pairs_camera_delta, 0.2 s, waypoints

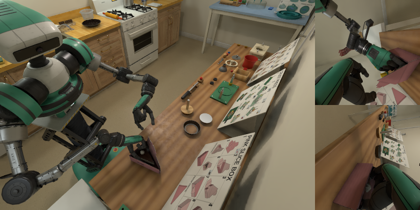R -72 245 783, 50 84 22, 69 -54 49, 30, tips 14 16 124, 15 77 125, 6 44 65, -10 42 57, -22 41 52. L -48 93 721, 42 88 -20, 88 -36 30, 26, tips 15 -19 125, 15 -75 126, 6 -44 74, -10 -40 66, -21 -39 60. Base. Camera 1658, -2 -69 -72

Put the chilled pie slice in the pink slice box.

R: position x=-1 y=+7 z=+8 rotation rx=+0.0 ry=-0.1 rz=+0.1 grip=-15 thumb thumb_x=+2 thumb_y=+6 thumb_z=-1 index index_x=+0 index_y=-6 index_z=-1 middle middle_x=+0 middle_y=+0 middle_z=+0 ring ring_x=+0 ring_y=-1 ring_z=+0 little little_x=+1 little_y=+0 little_z=+0 | L: position x=-9 y=+17 z=-8 rotation rx=-0.1 ry=+0.0 rz=+0.0 thumb thumb_x=+0 thumb_y=+0 thumb_z=+0 index index_x=+0 index_y=+0 index_z=+0 middle middle_x=+0 middle_y=+0 middle_z=+0 little little_x=+0 little_y=+0 little_z=+0 | base forward=+0 left=+0 turn_left=+0.0
